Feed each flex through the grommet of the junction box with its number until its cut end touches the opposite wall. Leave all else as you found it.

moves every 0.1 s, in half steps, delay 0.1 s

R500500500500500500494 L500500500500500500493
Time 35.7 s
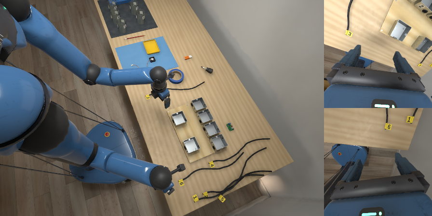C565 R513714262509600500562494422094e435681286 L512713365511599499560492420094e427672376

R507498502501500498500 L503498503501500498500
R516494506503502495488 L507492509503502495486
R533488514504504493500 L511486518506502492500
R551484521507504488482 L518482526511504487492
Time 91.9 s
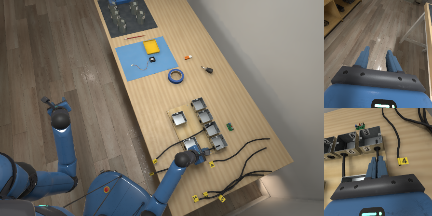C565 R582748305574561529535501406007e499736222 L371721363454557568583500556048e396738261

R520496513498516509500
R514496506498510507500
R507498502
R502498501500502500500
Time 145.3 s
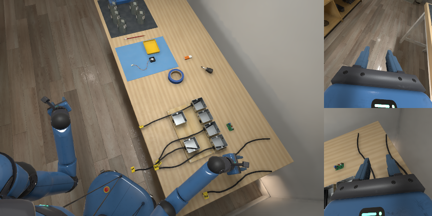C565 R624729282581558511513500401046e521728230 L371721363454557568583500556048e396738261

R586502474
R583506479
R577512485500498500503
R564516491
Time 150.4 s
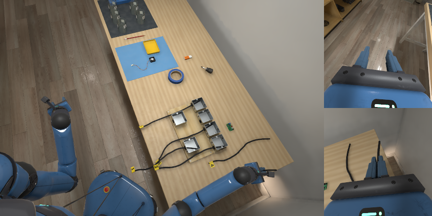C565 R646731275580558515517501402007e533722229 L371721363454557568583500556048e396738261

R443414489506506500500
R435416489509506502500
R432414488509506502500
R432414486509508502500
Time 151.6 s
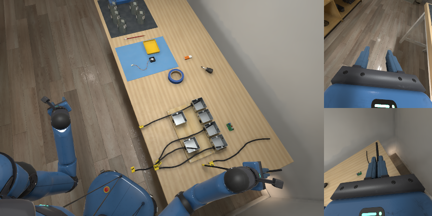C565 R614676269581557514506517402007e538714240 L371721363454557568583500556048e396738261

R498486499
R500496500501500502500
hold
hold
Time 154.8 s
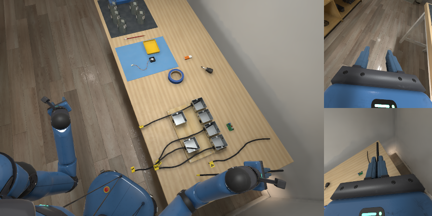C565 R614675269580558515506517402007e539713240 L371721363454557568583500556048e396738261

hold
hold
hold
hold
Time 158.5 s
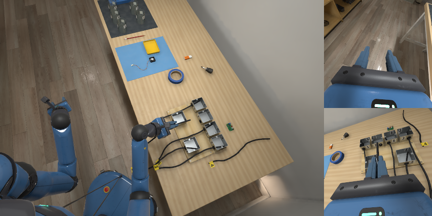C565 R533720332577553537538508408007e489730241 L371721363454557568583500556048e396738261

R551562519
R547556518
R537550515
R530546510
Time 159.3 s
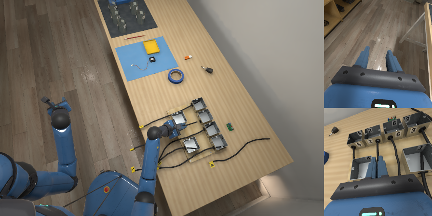C565 R548743338576553537538509408007e493731239 L371721363454557568583500556048e396738261

R502512499
R502506499
R500502500
hold
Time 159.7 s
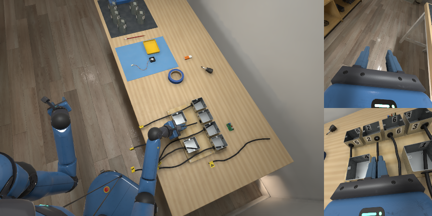C565 R548746338576553537538509408007e493731239 L371721363454557568583500556048e396738261

hold
hold
R505498503501500498500
R512498505
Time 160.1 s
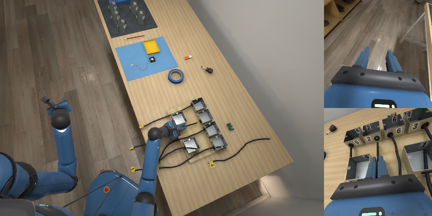C565 R548746338577553537539509408007e493731239 L371721363454557568583500556048e396738261

R516498506
R514498506
hold
R502500499501500498500
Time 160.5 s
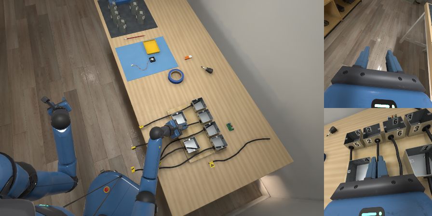C565 R551745340577552537539509408007e494730240 L371721363454557568583500556048e396738261

hold
R500500500500500500500
hold
hold
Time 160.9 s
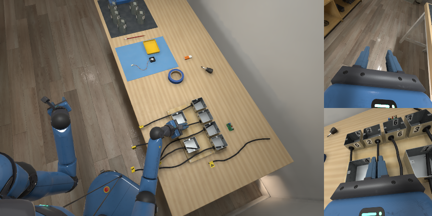C565 R551745340577551538539509408007e494731240 L371721363454557568583500556048e396738261

hold
hold
hold
R501500502500498500500
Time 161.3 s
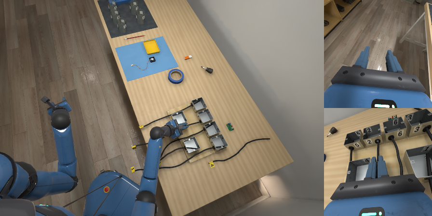C565 R551745340577551537539509408007e494731240 L371721363454557568583500556048e396738261

R503500503
R507500504
R509500504
R509500504
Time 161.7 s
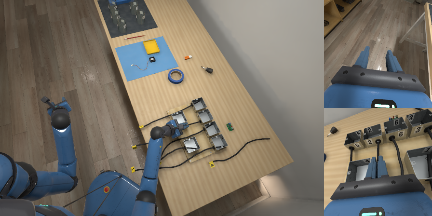C565 R552746340577551538539509408007e494730241 L371721363454557568583500556048e396738261

R507500504
hold
R507500502
hold
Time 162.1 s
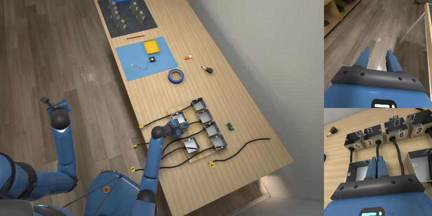C565 R553746341577551538540509409007e494730241 L371721363454557568583500556048e396738261

hold
R504500501
hold
R498500499
R491498496
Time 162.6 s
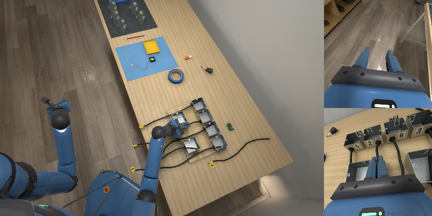C565 R553746341577551538539509409007e494730241 L371721363454557568583500556048e396738261

R484498496
R483500498
R492502500
R502502501
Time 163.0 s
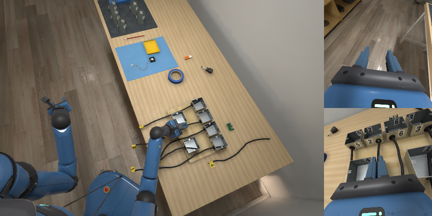C565 R550746340577551538539509408007e493731240 L371721363454557568583500556048e396738261

hold
hold
hold
R500498500
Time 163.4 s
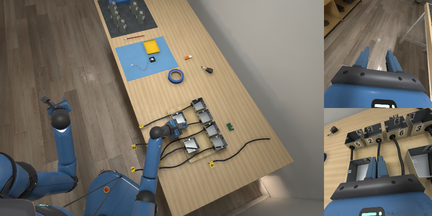C565 R551746341577551538539509409007e494730240 L371721363454557568583500556048e396738261

hold
hold
R502500499501498502500
R502498499499496502500
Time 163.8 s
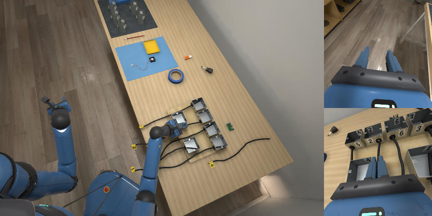C565 R551746341577551538540509409007e494730240 L371721363454557568583500556048e396738261

R502496499499492504500
R499496498498492507500
R499496498497492505500
R500498500499494502500
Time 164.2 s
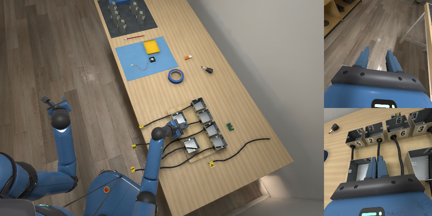C565 R551745340573555541544509411007e495731239 L371721363454557568583500556048e396738261

hold
hold
hold
hold
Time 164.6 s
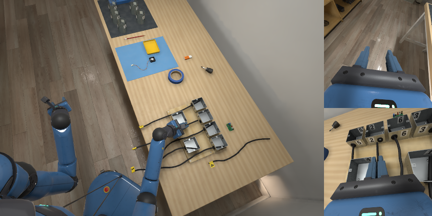C565 R551745340572555543546509411007e495731239 L371721363454557568583500556048e396738261

hold
hold
hold
hold
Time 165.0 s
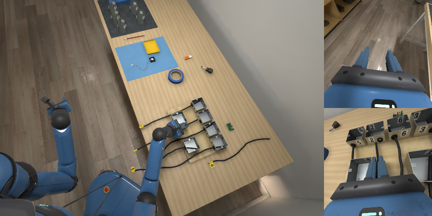C565 R551745340572555543546509411007e495731239 L371721363454557568583500556048e396738261

hold
hold
hold
hold
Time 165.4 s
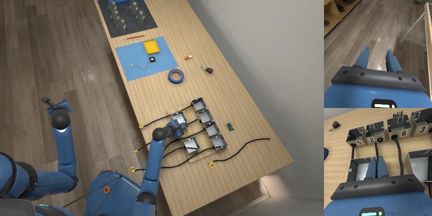C565 R551745340572555543546509411007e495731239 L371721363454557568583500556048e396738261

hold
hold
hold
R506498486500508500500
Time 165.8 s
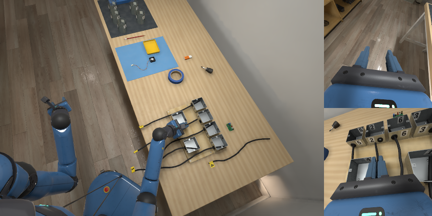C565 R551745340572555543546509411007e495731239 L371721363454557568583500556048e396738261

R512498476498514499500
R510498483498510499500
hold
R500500500500502500500
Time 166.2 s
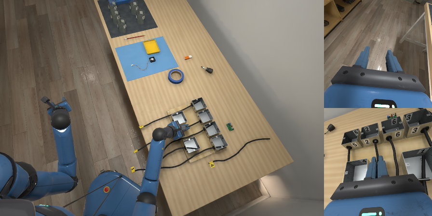C565 R553745337574555537540508409007e495731239 L371721363454557568583500556048e396738261

R500500500
hold
hold
hold
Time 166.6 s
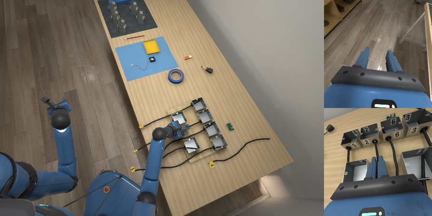C565 R553745337575555537539508408007e495731239 L371721363454557568583500556048e396738261

hold
R500498500
R502498501
R505500503
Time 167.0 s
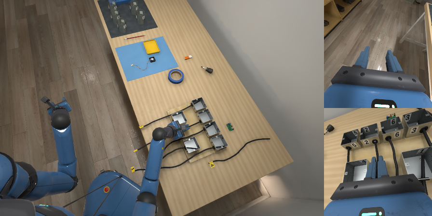C565 R553745337575555537539508408007e495731239 L371721363454557568583500556048e396738261

R507500504
R509500504
R509500504
hold
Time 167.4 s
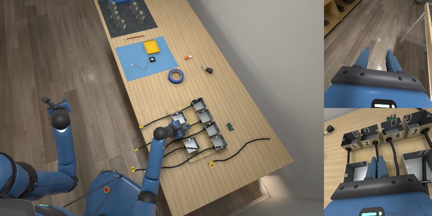C565 R555745338575555537539508408007e495730240 L371721363454557568583500556048e396738261

hold
hold
hold
hold
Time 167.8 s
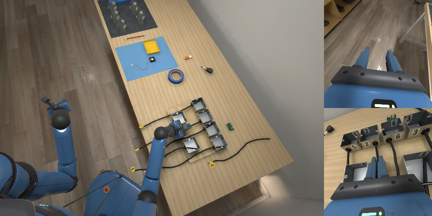C565 R555745338575555537539508408007e496730240 L371721363454557568583500556048e396738261

hold
R501506502499500498500
R502510501
R505512505499500496500
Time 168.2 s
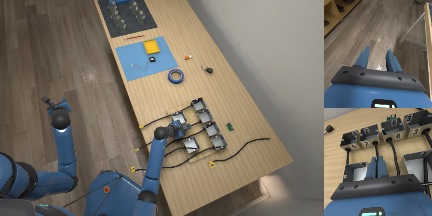C565 R555746339575555537539507408007e495730240 L371721363454557568583500556048e396738261

R510516508498502494500
R518514514498504492500
R526508518495504491500
R530504519492504494500
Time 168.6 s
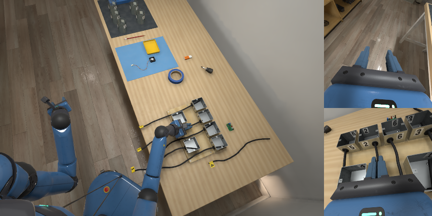C565 R559749341579551533537503407007e496728244 L371721363454557568583500556048e396738261

R532500518489504499500
R532496518487502504500
R529494515487500506500
R522496511491500507500
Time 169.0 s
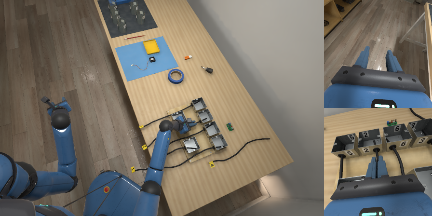C565 R566749345579555527536495407007e500723252 L371721363454557568583500556048e396738261

R516498506493502506500
hold
R504498501
hold
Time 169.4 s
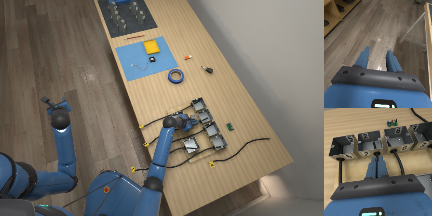C565 R568748346578558525535493407007e502721255 L371721363454557568583500556048e396738261

hold
hold
hold
hold
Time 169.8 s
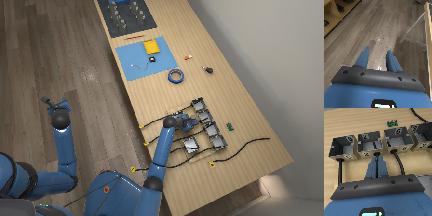C565 R568748346578558525535493407007e502721255 L371721363454557568583500556048e396738261

R503494497501508502509
R506488498501516504500
R504494505502520506500
R501506512502520506500
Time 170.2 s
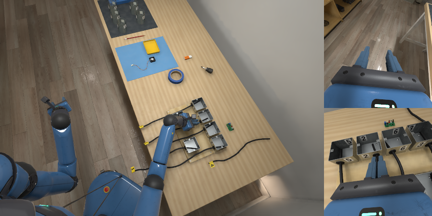C565 R569747346578560518526495404008e503718259 L371721363454557568583500556048e396738261

R503508512501520504509
R504506507501518504500
R505502503501512504509
R507500502
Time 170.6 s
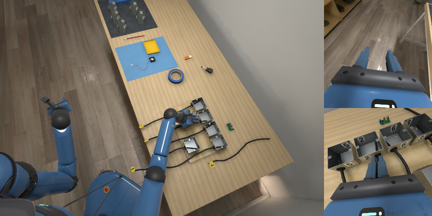C565 R570749348578562508514496401008e504712266 L371721363454557568583500556048e396738261

R508500500
hold
R502500499
R500500500500500500514
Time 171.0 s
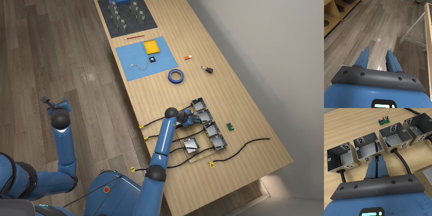C565 R571749348578562508513496401008e505711266 L371721363454557568583500556048e396738261

hold
hold
hold
hold
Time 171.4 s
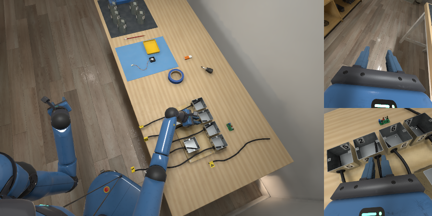C565 R571749348578562508513496401022e505711266 L371721363454557568583500556048e396738261

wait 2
R500500500
hold
R502490499
R502478499
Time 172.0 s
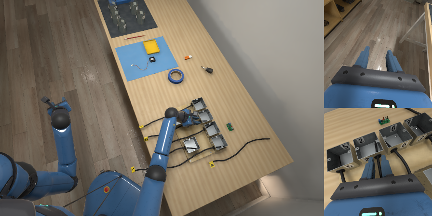C565 R571749348578562508513496401022e505711266 L371721363454557568583500556048e396738261

R498462499
R493450498
R493454498
R495466497
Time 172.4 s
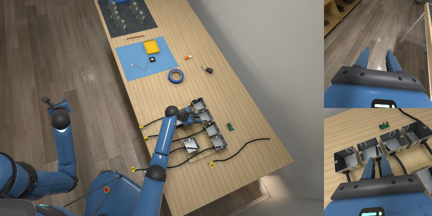C565 R570740348578563508513497401022e504711266 L371721363454557568583500556048e396738261

R498482499
hold
hold
hold
R501490498
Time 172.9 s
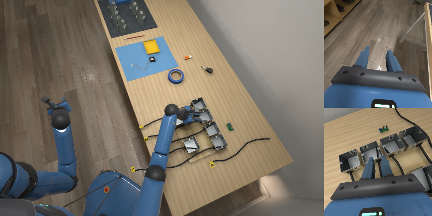C565 R569737348578563508513496401022e504711266 L371721363454557568583500556048e396738261

R503482497500500500503
R512478490
R524478481500500500505
R541478468
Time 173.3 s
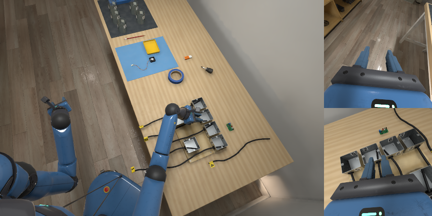C565 R571733346578562508513496401023e505712266 L371721363454557568583500556048e396738261

R553480460499498498503
R565488451
R573496442501500498500
R577498441
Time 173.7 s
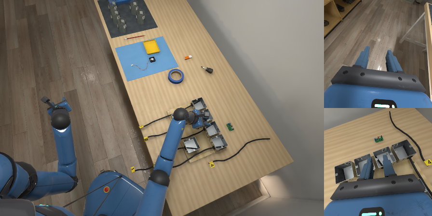C565 R584730337578562509514496401030e511716259 L371721363454557568583500556048e396738261

R579500441502500499504
R577500441
R577500441501500498500
R577498441
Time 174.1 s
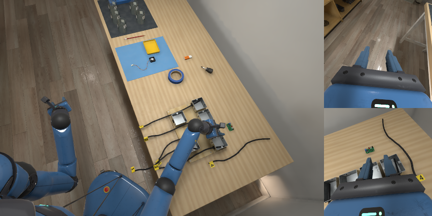C565 R601730324578561510514497401034e518719252 L371721363454557568583500556048e396738261

R577500441501500498504
R577500441
R577498441499500498503
R577498441
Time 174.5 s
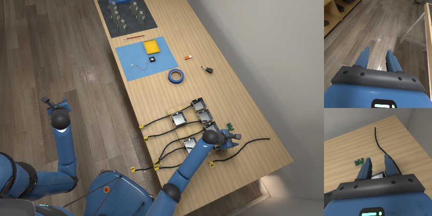C565 R619730311579560510514498401041e524719246 L371721363454557568583500556048e396738261

R577500441501498498500
R577500441
R575500440501500498504
R577498441
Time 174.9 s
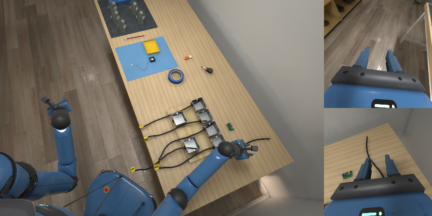C565 R636730298580559511515498401045e532718240 L371721363454557568583500556048e396738261

R577498441
R577498441502500499500
R575500442501500498503
R573500442501498498500
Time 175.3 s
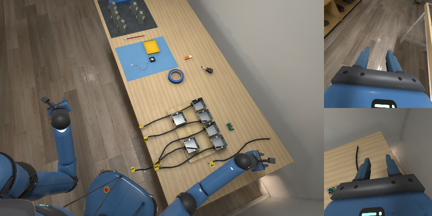C565 R653730285580558511515499401048e541714236 L371721363454557568583500556048e396738261

R570498445
R560498454
R548498464501500498500
R532498474
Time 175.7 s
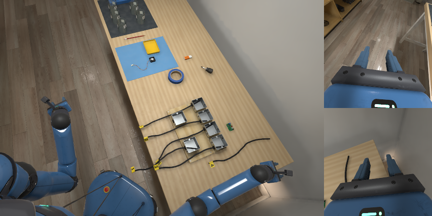C565 R668730273581558513516499401048e550708232 L371721363454557568583500556048e396738261

R520498482
hold
R501500498
hold
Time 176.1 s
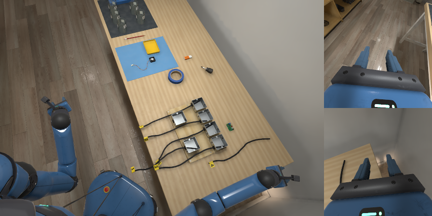C565 R672730270581557513516500401048e551707231 L371721363454557568583500556048e396738261

hold
hold
B505503504
B512508510
B520513516
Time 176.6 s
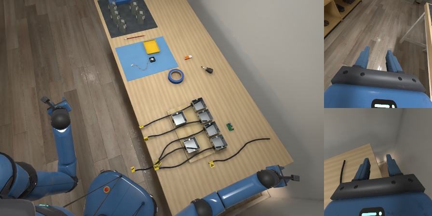C565 R671730273581557514517500401048e551707236 L370720363454557568583500556048e395738263

B526517520
B530519523
B529519524
B526517522
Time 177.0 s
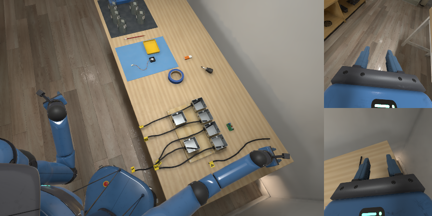C565 R666730304580557519523500403048e549707258 L360721374450557565579500562048e391738276

B520514517
B512508510
B505503504
hold
